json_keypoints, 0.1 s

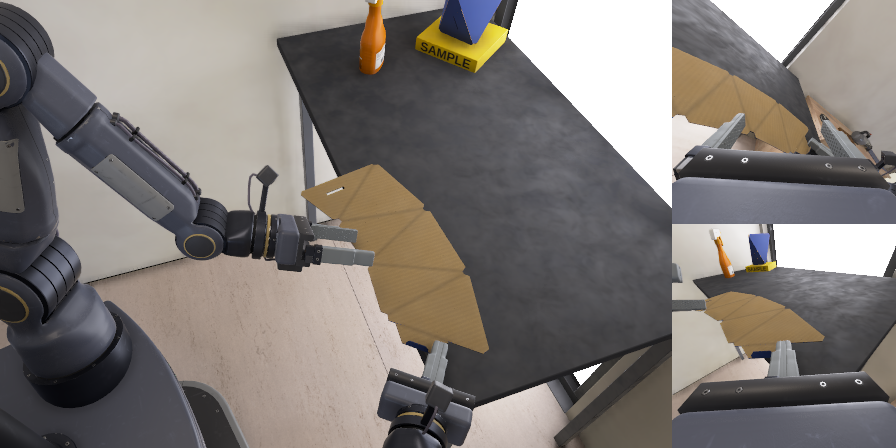R 515 -195 790, 75 59 -29, 62 -79 0, 0. L 492 -14 850, 85 -49 -22, -28 -75 60, 110. Base. Camera 223 -389 1483, 33 53 -78, 85 -52 0
{"right": {"points": [425.2, -265.8, 824.4, 509.2, -186.9, 789.5, 521.6, -202.6, 789.5]}, "left": {"points": [390.1, 44.4, 875.4, 473.5, -62.8, 888.9, 509.7, 34.3, 810.3]}, "base": [0.0, 0.0, 0.000]}

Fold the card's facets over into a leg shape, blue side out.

{"right": {"points": [424.8, -265.1, 820.5, 508.2, -186.6, 783.2, 520.6, -202.3, 783.2]}, "left": {"points": [375.7, 56.2, 858.2, 474.2, -32.3, 891.3, 497.4, 53.4, 796.3]}, "base": [-0.1, 0.0, 0.000]}
